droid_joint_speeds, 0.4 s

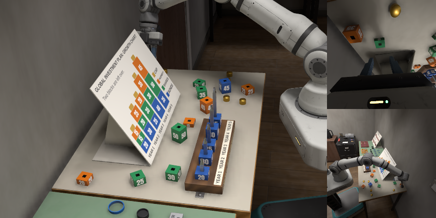R joints 44 58 58 28 78 59, 613 -387 89, 19 46 -87, -93 38 0, 46. Torso joints 454. Base. Camera 594 1162 861, -2 -84 -54, -99 8 -8

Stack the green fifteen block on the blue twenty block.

[0.00, 0.04, -0.03, 0.00, 0.00, 0.00, 0.58, 0.000, 0.000, 0.000, 0.000]
